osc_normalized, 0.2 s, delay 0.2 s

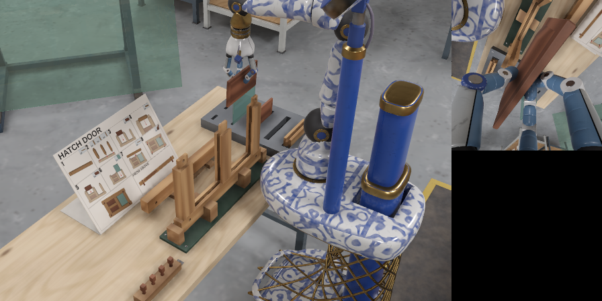R 361 29 367, -1 0 -100, 100 -4 -1, 12, tips 0 -21 147, 6 9 142, -5 9 142. Base. Camera -423 1317 1286, 42 -65 -63, -84 -54 0

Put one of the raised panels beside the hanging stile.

[-0.002, 0.300, -0.002, 0.000, 0.000, 0.000, 1.00, 0.000, 0.000, 0.000, 0.000, 0.000, 0.000, 0.000, 0.000, 0.000, 0.000, 0.000, 0.000]
